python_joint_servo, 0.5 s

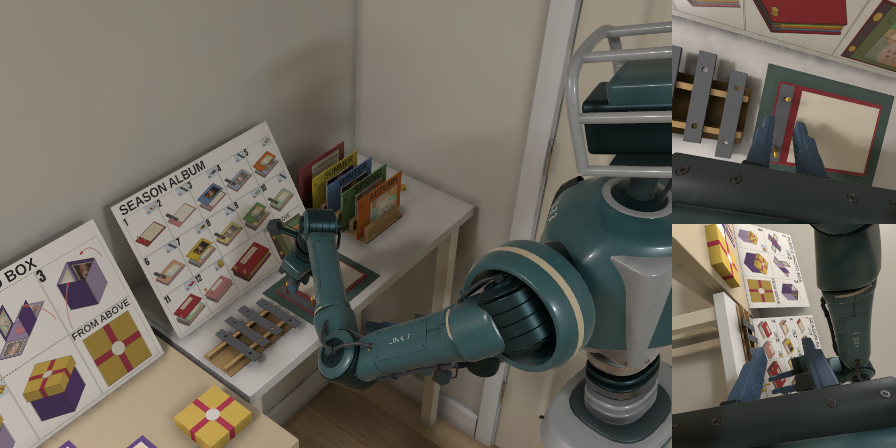R joints 17 1 -83 91 -77 -43 1, 345 217 111, 77 64 7, -6 -4 100, 42. L joints 45 23 -43 79 -146 84 42, 593 184 57, 35 -1 -94, 14 -99 6, 23. Torso joints 474. Base. Camera -358 922 1155, 59 -52 -62, -66 -75 0
right.servo_j([0.296, 0.015, -1.442, 1.588, -1.340, -0.753, 0.015])
right.gripper.move(0.042)
left.servo_j([0.791, 0.406, -0.751, 1.382, -2.546, 1.473, 0.726])
left.gripper.move(0.023)
torso.move(0.474)
base.move(0.000, 0.000, 0.000)

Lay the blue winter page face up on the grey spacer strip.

left.servo_j([0.909, 0.485, -0.721, 1.502, -2.342, 1.581, 0.454])
